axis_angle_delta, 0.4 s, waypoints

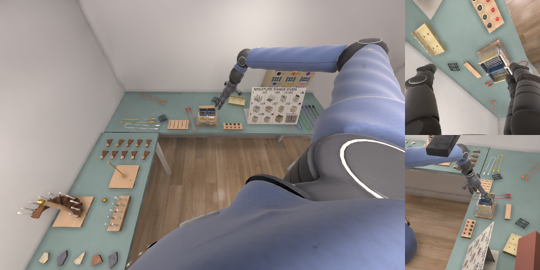R 795 -617 246, 35 -8 -93, -30 93 -19, 152, tips 0 -92 176, 15 91 178, -15 90 178. Base. Camera 122 -47 937, 53 -29 -80, -49 -87 0

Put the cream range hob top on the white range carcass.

position: 0.8 -3.8 3.4; rotation: 0.27 0.31 -0.91 25.3; thumb: 0.0 0.0 0.0; index: 0.0 0.0 0.0; middle: 0.0 0.0 0.0
base: 0.0 0.0 0.0
